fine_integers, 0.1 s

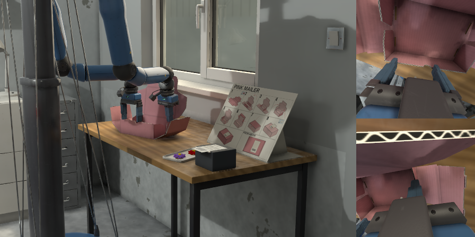R 510 -113 846, 19 6 -98, 5 -100 -6, 0. L 391 29 846, 1 0 -100, 4 -100 0, 93. Base. Camera -1270 -1868 1312, 71 68 -18, 69 -72 0
50984,-11329,84632,-30662,-656,-2994,0,39129,2948,84603,-31399,-619,-162,9340,0,0,0

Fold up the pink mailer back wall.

49650,-11495,83926,-30860,-613,-1091,0,39141,2949,83375,-31365,-651,-55,9400,33,1,1
